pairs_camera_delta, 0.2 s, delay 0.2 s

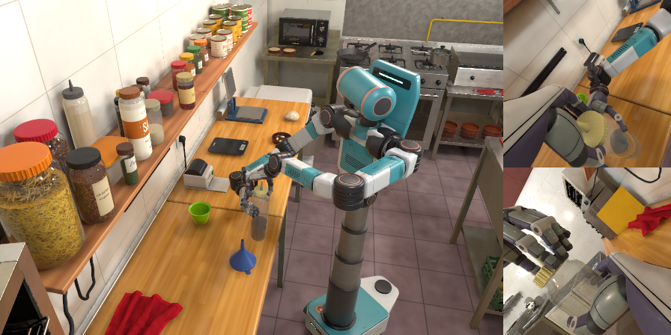R 40 158 1795, 85 30 -43, -52 47 -71, 65, tips 16 7 123, 21 89 123, 4 84 123, -12 86 120, -28 88 105. L 41 91 1755, 0 82 57, 76 36 -53, 57, tips 15 -10 122, 21 -82 123, 4 -83 123, -12 -82 120, -28 -85 105. Camera 1347, 0 -82 -57

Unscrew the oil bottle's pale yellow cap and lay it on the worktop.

R: position x=-1 y=+0 z=+0 rotation rx=+0.0 ry=+0.1 rz=-0.1 grip=-15 thumb thumb_x=+1 thumb_y=+40 thumb_z=-11 index index_x=-1 index_y=-20 index_z=+1 middle middle_x=+1 middle_y=-12 middle_z=-2 ring ring_x=+0 ring_y=-5 ring_z=+0 little little_x=+0 little_y=-1 little_z=+0 | L: position x=-1 y=+0 z=+0 rotation rx=+0.0 ry=+0.1 rz=+0.0 grip=-19 thumb thumb_x=+3 thumb_y=-38 thumb_z=-10 index index_x=+0 index_y=+21 index_z=-2 middle middle_x=+0 middle_y=+12 middle_z=-2 ring ring_x=+0 ring_y=+5 ring_z=+0 little little_x=+0 little_y=+5 little_z=+1
